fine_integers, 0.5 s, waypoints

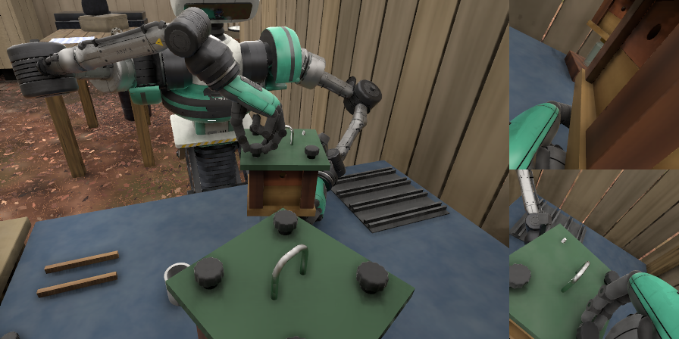R 506 -10 259, 0 -1 -100, 18 98 -1, 18, tips 16 28 124, 24 61 125, 7 62 125, -10 43 56, -22 42 51. L 474 63 58, 0 -95 -30, -100 0 0, 78, tips 15 2 124, 23 -91 125, 6 -91 126, -10 -43 56, -22 -42 51. Base. Camera 994 -168 513, -82 26 -51, 30 95 0
50644,-959,25901,-2845,-31278,98,1841,1564,2803,12392,2409,6135,12504,653,6153,12454,-990,4282,5600,-2155,4154,5135,47440,6265,5753,14298,-14332,10521,7797,1480,190,12439,2343,-9100,12527,564,-9114,12560,-989,-4277,5557,-2173,-4195,5067,0,0,0

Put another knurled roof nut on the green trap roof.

50719,-894,25879,-18746,-25209,31,354,1739,4427,11910,2281,5479,12312,602,5289,12090,-1002,4310,5574,-2091,4071,5200,47423,6282,5757,14293,-14324,10518,6351,1674,-3422,12241,2283,-7278,12505,503,-7299,12378,-1007,-4261,5571,-2116,-4151,5102,1,-1,1
